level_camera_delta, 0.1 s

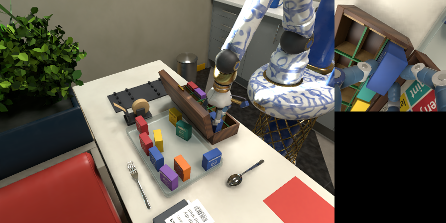R 165 559 596, -4 100 5, -89 -1 -46, 29, tips 0 -27 147, 14 15 144, -14 15 144. Base. Camera 674, -3 66 75, 100 4 0

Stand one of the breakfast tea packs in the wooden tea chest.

R497519505493500497485t500506498i498496499m501497499 B500500500
